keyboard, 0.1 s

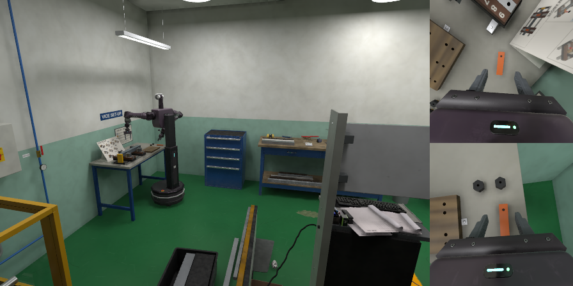R -943 953 3901, -48 86 13, 28 1 96, 60. L -1327 847 3525, 5 98 -17, -95 0 -30, 60. Base. Camera 1052, 0 25 97, 100 0 0

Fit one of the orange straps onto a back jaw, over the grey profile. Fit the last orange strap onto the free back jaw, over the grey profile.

B 0 0 -0.2
